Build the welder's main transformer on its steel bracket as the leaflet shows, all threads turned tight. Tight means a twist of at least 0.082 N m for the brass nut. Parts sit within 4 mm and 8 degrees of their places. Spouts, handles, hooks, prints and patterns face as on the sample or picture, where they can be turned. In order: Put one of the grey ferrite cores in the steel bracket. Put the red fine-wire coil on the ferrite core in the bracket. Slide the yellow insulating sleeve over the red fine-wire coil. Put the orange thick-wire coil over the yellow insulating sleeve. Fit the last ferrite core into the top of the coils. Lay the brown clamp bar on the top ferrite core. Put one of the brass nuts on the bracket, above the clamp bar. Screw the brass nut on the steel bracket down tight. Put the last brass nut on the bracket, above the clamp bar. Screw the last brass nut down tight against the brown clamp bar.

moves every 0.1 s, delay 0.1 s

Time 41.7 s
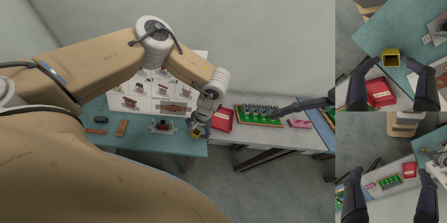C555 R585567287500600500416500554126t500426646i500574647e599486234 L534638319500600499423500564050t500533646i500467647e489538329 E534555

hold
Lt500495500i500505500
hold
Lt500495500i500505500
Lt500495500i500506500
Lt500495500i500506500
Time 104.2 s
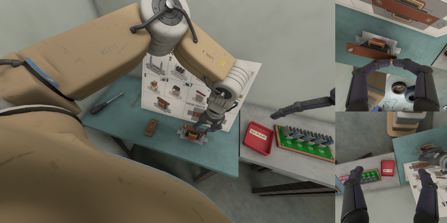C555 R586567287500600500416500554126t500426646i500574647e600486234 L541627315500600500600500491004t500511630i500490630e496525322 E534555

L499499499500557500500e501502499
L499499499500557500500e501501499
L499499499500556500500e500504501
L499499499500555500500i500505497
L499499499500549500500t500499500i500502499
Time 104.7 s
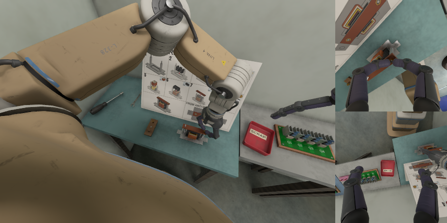C555 R586566287500600500416500554126t500426646i500574647e600486233 L541626315500600500546500411004t500511630i500491630e496525322 E534555

L499499498500537500500t500501500i500499500
L499499498500522500500t500504500i500496500
Lt500505500i500495500
hold
Li500497500
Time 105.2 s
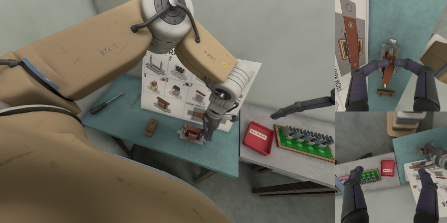C555 R586567287500600500416500554126t500426646i500574647e600486234 L541627315500600500492500400010t500514630i500488630e497523320 E534555

L498498500500497499500
L498498500500486499500
L498499500500473500500
L499499499500459500500
L499499500500448500500
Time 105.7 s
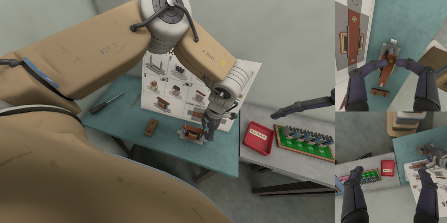C555 R586567287500600500416500554126t500426646i500574647e600486233 L541626315500600500511500401015t500516630i500485630e496524321 E534555

L499499500500444500500
L499499500500444500500
L498499499500443500500
L498499499500443500500
L498499499500442500500
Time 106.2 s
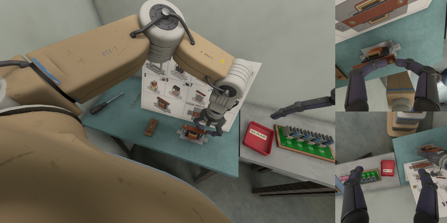C555 R586567287500600500416500554126t500426646i500574647e600486233 L541627315500600500588500452015t500516630i500485630e495531324 E534555

L498499499500442500500e500507502
L498499499500443500500
L499499499500442500500e501501499
L499499500500442500500e502499499
L499498500500443500500e502497499
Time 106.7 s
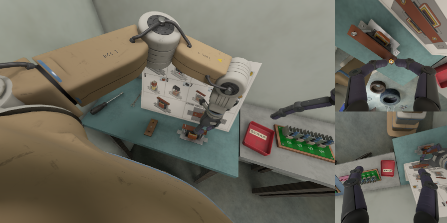C555 R586567287500600500416500554126t500426646i500574647e600486233 L541627315500600500586500550015t500516630i500485630e494535325 E534555

L499498499500444500500e502499499
L498499499500443500500e501501499
Re498501502 L498499499500443500500e501503499
L499499500500443500500e501502499
L498500499500443500500e502499499
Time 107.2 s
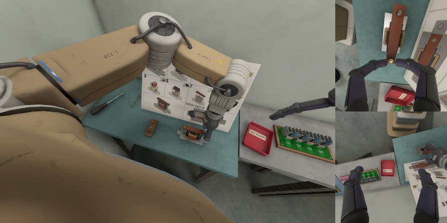C555 R586568287500600500416500554126t500426646i500574647e600486234 L541627315500600500502500600015t500516630i500485630e494535325 E534555

L499497499500442500500
L498499499500443500500e501501499
L498500500500443500500e501501499
L498499500500442500500e501501500
L499498499500442499500e500502501
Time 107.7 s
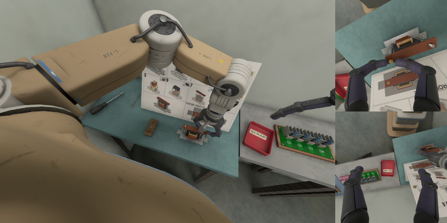C555 R586567287500600500416500554126t500426646i500574647e600486233 L541627315500600500416499555015t500516630i500485630e494534325 E534555

L498499499500442500500e501500499
L499498500500445500500t500494500i500505500e502498498
L499499499500452500500
L499499499500462499500
L498499499500478499500t500499500i500505500
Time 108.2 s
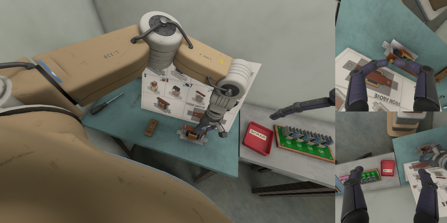C555 R586567287500600500416500554126t500426646i500574647e600486234 L541627315500600500408500462008t500512630i500488630e494535325 E534555

Lt500502500i500505500
L499499499500499500500t500501500i500500501
Lt500498498i500504497
L498500499t500497498i500504497
L498500499500503500500t500496498i500505497
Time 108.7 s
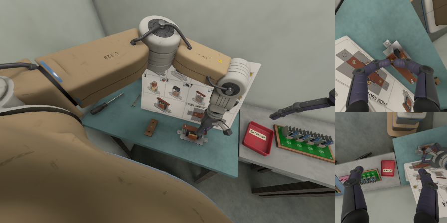C555 R586567287500600500416500554126t500426646i500574647e600486234 L541627315500600500417500444005t500512630i500491631e493537325 E534555

L498499499500514500500t500497499
L498499499500528500500e502493498
L498499499500542500500t500497499
L498499499500551500500i500506497
L498499500500557500500e504486495
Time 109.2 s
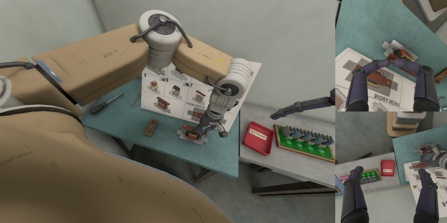C555 R586567287500600500416500554126t500426646i500574647e600486233 L541627315500600500403500476004t500511629i500490630e494534325 E534555

L498499500500557500500t500496498i500507496
L498499500500557500500
L498499500500557500500t500495497i500509495
L498499500500557500500
L498499500501557499500t500494497i500511494e502497497
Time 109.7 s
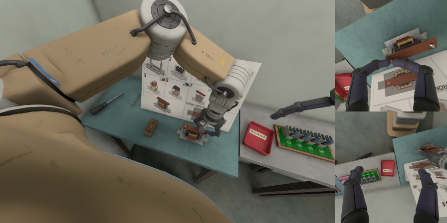C555 R586567287500600500416500554126t500426646i500574647e600486234 L541627315500600500429500570004t500511629i500490630e496527323 E534555

L498499500500556499500
L498499500500557500500t500493496i500512493e501502499
L498499500500558500500e500504501
L498500500500558500500e500504501
L498500500500558500500e501501499
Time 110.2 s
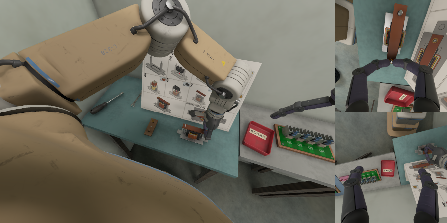C555 R586567287500600500416500554126t500426646i500574647e599486234 L541627315500600500522500598004t500511630i500490630e496526322 E534555

L499499500501558499500e501502499
L499499500500556499500
L499499500500557500500e501500499
L499499500500558500500e501502499
L499499500500557500500e499503502
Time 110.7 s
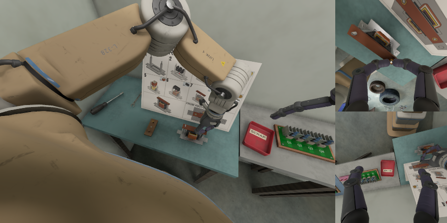C555 R586567287500600500416500554126t500426646i500574647e600486234 L541627315500600500595500532004t500511630i500490630e496525322 E534555

L499499500500557499500e500501500
L499499500500558499500e501501499
L499499500500558500500e501501499
L499499499500556500500e500503501
L499499499500558500500
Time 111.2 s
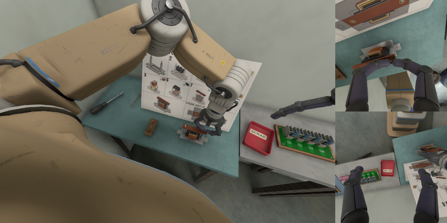C555 R586566287500600500416500554126t500426646i500574647e600486234 L541627315500600500578500437004t500511630i500490630e496525322 E534555

L499499499500556500500t500495497i500510495e501501499
L499499499500548500500t500498499i500503498
L499499499500537500500t500501500i500499500
L498499499500522500500t500503500i500497500
Lt500505500i500495500
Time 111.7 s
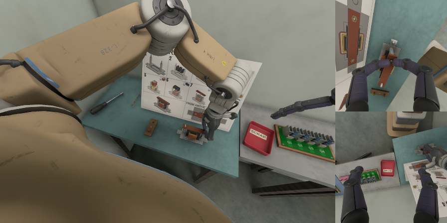C555 R586566287500600500416500554126t500426646i500574647e600486233 L541626315500600500500500400004t500511630i500490630e497524321 E534555

Li500495500
hold
L499499499500498499500
L499499499500486499500
L499499499500472500500
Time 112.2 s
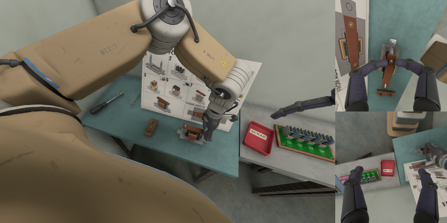C555 R586566287500600500416500554126t500426646i500574647e599486233 L541627315500600500493500400014t500516630i500485630e496524321 E534555

L498499500500458500500
L498498500500449500500
L498499500500444500500
L499499499500442500500
L499499499500442500500
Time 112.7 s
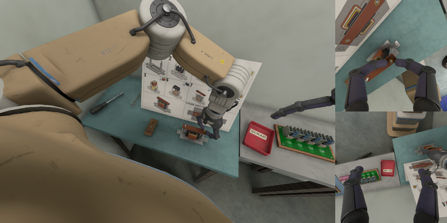C555 R586566287500600500416500554126t500426646i500574647e599486233 L541627315500600500562500422014t500516630i500485630e495529323 E534555

L499499500500442500500
L498499500500442500500
L498499499500443500500e500507501
L498498499500442500500e501500499
Re499501502 L499498499500443500500e503497497
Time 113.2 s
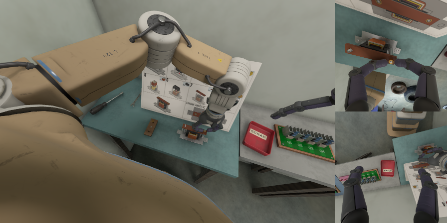C555 R586567287500600500416500554126t500426646i500574647e600486233 L541627315500600500599500512014t500516630i500485630e493535325 E534555

L499499499500443500500e502499499
L498500499500442500500e501501499
Re499500502 L499497500500443500500
L499499499500442500500e502503499
L498501499500443500500e503499499
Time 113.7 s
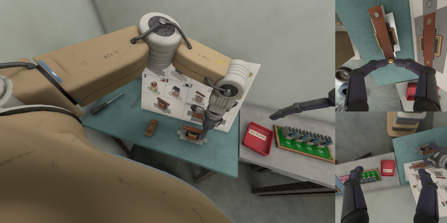C555 R586568287500600500416500554126t500426646i500574647e600486234 L542628315500600500542500591014t500516630i500485630e494536325 E534555

L499497499500443500500e502495498
L498499499499442500500e501499500
L498499499500441500500e501501499
L498498500500442500500e500502500
L499499499500442500500e502502499
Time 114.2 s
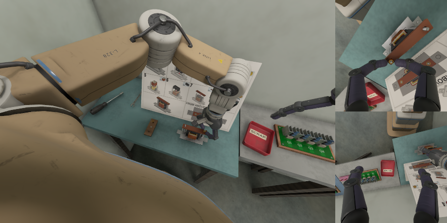C555 R586567287500600500416500554126t500426646i500574647e600486233 L541627315500600500445500584014t500516630i500485630e494534325 E534555

L499499500500443500500e502500499
L498499499500442500500e500501499
L498498499500443499500e499500501
L498498499500445499500t500494500i500505500
L498499500500453500500e500504500
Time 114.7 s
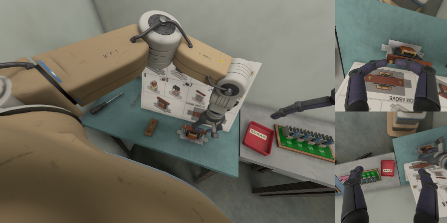C555 R586567287500600500416500554126t500426646i500574647e600486233 L541627315500600500400500496014t500516630i500485630e494535325 E534555

L498500499500463500500e502499499
L499499499500478500500t500496500i500505500
Lt500501500i500502499
Lt500499498i500505497
hold
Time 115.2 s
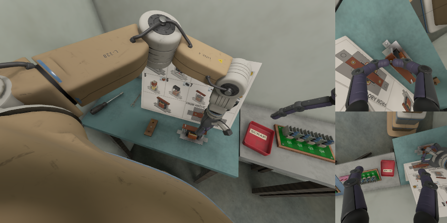C555 R586566287500600500416500554126t500426646i500574647e600486233 L541627315500600500417500444005t500511630i500489631e494534325 E534555

Lt500497498
Li500505498
L498499499500507500500
L498499499500520500500
L498499499500535500500t500497499
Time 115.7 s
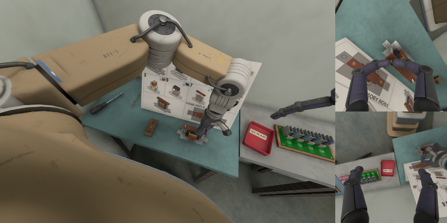C555 R586567287500600500416500554126t500426646i500574647e600486233 L541627315500600500413500450004t500511629i500490630e494534325 E534555

L499499499500548500500
L498499499500555500500e504487495
L498499499500557500500
L498499499500556500500
L498499499500557500500i500507497
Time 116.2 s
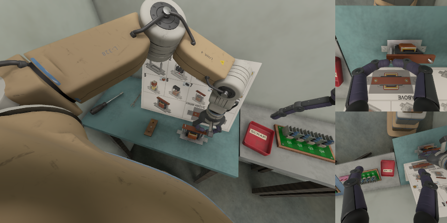C555 R586567287500600500416500554126t500426646i500574647e599486233 L541627315500600500407500536004t500511629i500490630e495529323 E534555

L498499499500557500500t500496498i500507496
L498499499500557500500i500508496e501498499
L498499499500556500500t500495497i500509495e500503501
L498499499500557500500t500494497i500510495
L498499499500557500500i500511494e501501499
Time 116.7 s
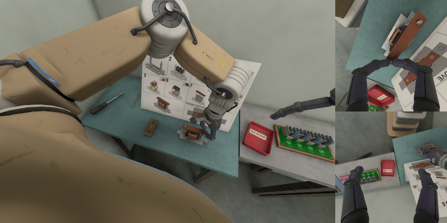C555 R586567287500600500416500554126t500426646i500574647e600486233 L541627315500600500482500598004t500511630i500490630e496526322 E534555

L498499499500557499500
L498499500500556499500t500492496i500512493e500502500
L498500500500557500500e501502499
L498500500500557500500e500505501
L498499499500558500500e500504501
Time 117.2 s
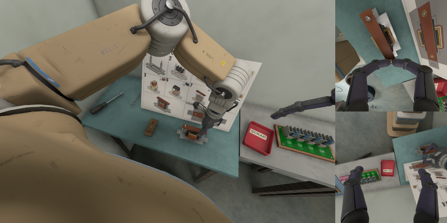C555 R586566287500600500416500554126t500426646i500574647e600486233 L541627315500600500574500568004t500511630i500490631e496525322 E534555

L498500499500557500500
L498500499500558499500e501501499
L498499499500558499500e499504502
L498499499500557500500
L499500499500557500500e501500499
